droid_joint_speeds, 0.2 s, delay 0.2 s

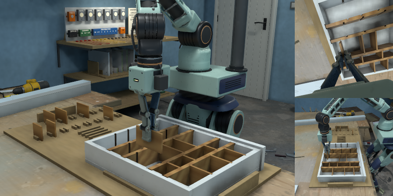R joints -1 53 43 77 -37 64 -41, 565 258 930, 0 0 -100, -100 1 0, 5. Torso joints 369. Base. Camera 1201 867 1268, -69 -67 -26, -70 72 1

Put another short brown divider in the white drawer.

[-0.02, 0.08, -0.06, 0.03, -0.04, -0.11, 0.02, 1.00, 0.000, 0.000, 0.000, 0.00]
